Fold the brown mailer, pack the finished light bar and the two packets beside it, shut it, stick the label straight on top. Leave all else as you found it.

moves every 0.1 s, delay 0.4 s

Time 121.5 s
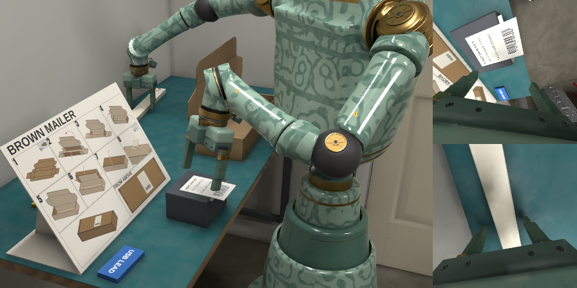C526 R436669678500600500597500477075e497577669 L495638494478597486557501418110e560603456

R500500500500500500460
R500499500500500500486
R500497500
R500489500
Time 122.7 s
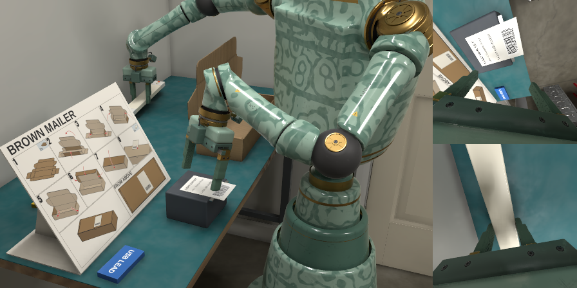C526 R436661678500600500597500477044e499571673 L495638494479597486557500418110e560603456

hold
R506485498
R511469495500501500500
R517452492
R520442489500501500500
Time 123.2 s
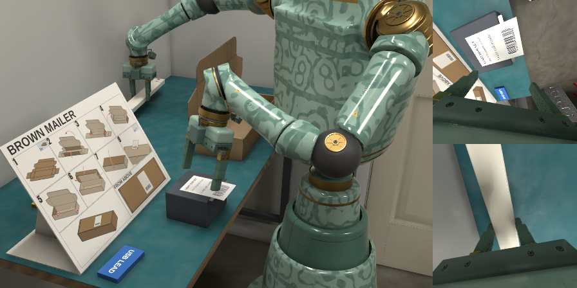C526 R436660678500600500597500477044e499571673 L495638494479597486557500418110e560603456

R522436488500501500500
R523435488
R523435489499501499500
R523435489e528471506
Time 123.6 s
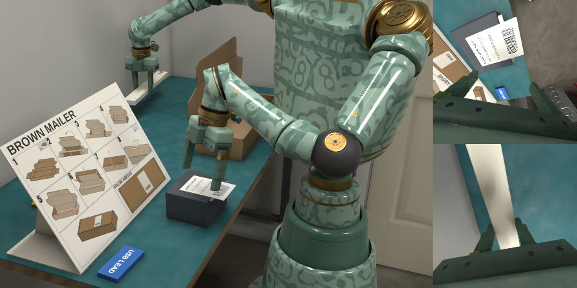C526 R439650676500600500597500476044e504562677 L495638494479597486557500418110e560603456

R523436488499501499500e528474504
R523437488500502499500e526474501
R521443490
R518451491
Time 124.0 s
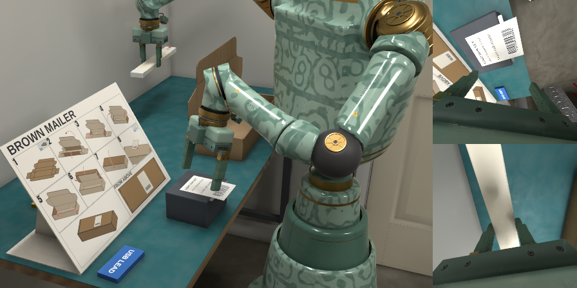C526 R450620671499600500597501475044e519542683 L495638494479597486557500418110e560603456

R513463493499500499500
R509474495
R506484497
R504491498
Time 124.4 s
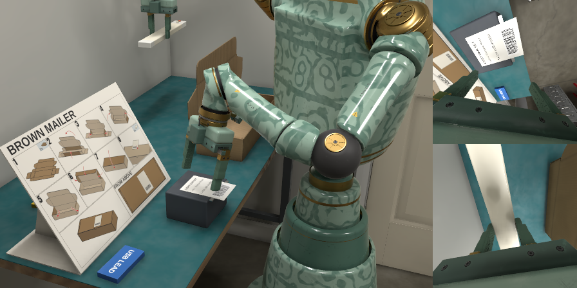C526 R457598667499600501596501473044e527534684 L495638494479597486557500418110e560603456

hold
hold
hold
B500502500
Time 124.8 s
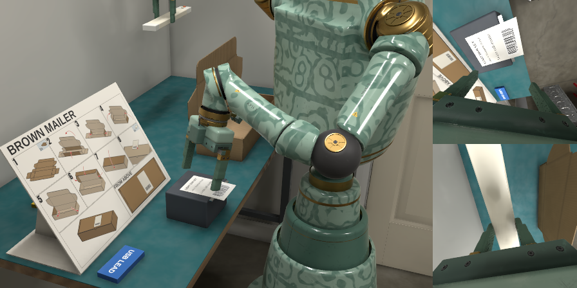C526 R462586664500600500596500473044e532528682 L495638494479597486557500418110e560603456

B498509498
B496519495
B494530492
B492538490
B491545488
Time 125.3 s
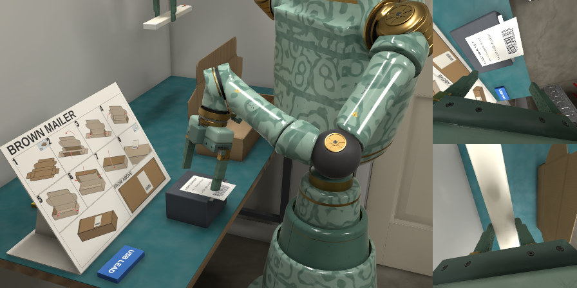C526 R462586664500600500596500473044e532528682 L495638494479597486557500418110e560603456

B490550486
B490554486
B489554486
B490552486
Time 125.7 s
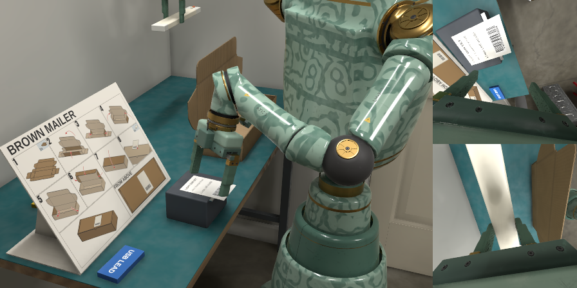C526 R471586658500600500596500471044e541528674 L501638487478597486555500417110e565603447

R500499501 B491548487
B492543489
B493535491
B495525493
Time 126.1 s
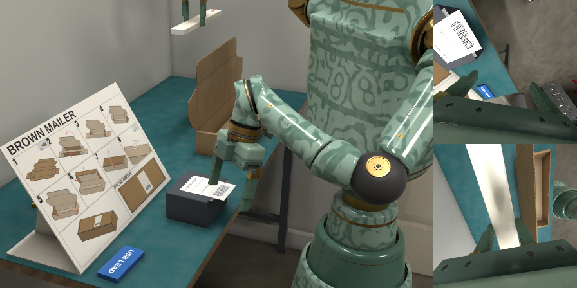C526 R489586645500600500594500467044e559528659 L512638473478597487552501415110e574603431

B497514496
hold
hold
hold
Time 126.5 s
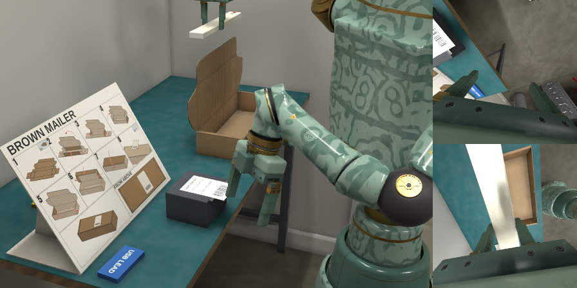C526 R503586633500600500593500464044e574528646 L520638461477597488549501413110e581603417

hold
hold
hold
hold
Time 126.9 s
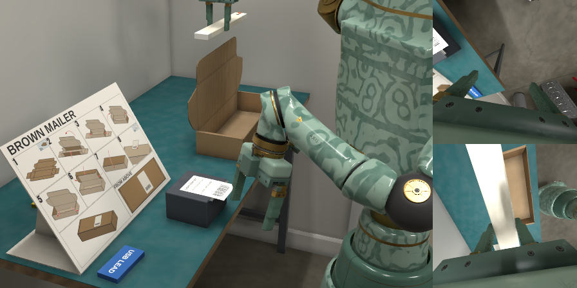C526 R505586632500600500593500463044e577528643 L521638459477597488548500412110e582603415

R511511495500499500500
R521524490
R526541487500499500500
R525554486500499500500
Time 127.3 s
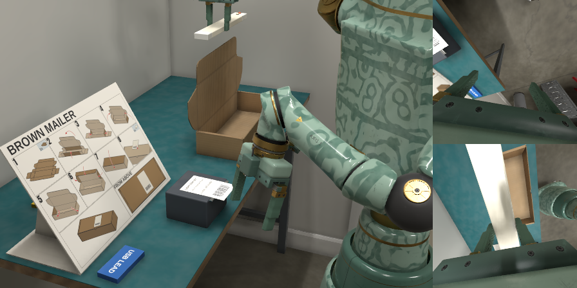C526 R505586632500600500593500463044e577528643 L522638459477597488548501412110e582603415

R522562486
R519564487500499500500e498518506
R518565487e491520506
R517564487e485519505
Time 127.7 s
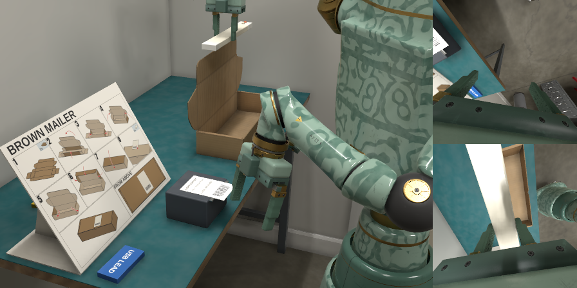C526 R512596629500600500593500464044e582530644 L522638459477597488548501412110e582603415

R515559489e482517504
R512552491e479518502
R508546495e478518501
R504542498e478519500
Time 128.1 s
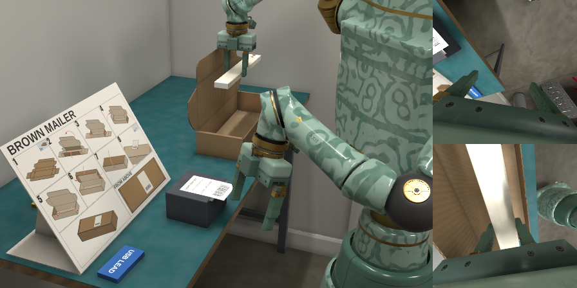C526 R520623623500600499594500465044e581537646 L522638459477597488548501412110e582603415

R501540499
R500538500
R500531500
R501523500
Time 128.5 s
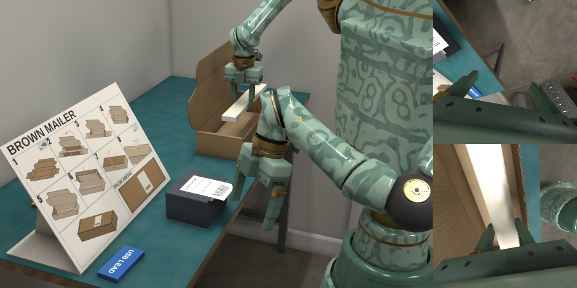C526 R525646620500600499594500465044e573544647 L522638459477597488548501412110e582603415

R501518500
R501515500
R500509500
R500503501500500500512
